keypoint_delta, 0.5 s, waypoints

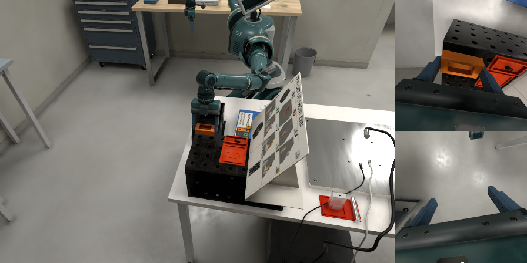R -71 754 1876, 0 100 0, 8 0 -100, 110. L -1 772 854, -5 96 -26, 98 -1 -21, 79. Base. Camera 1022, -3 68 73, 100 4 0

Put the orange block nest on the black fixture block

R500500500 L500506498490500502510500498 B499500500
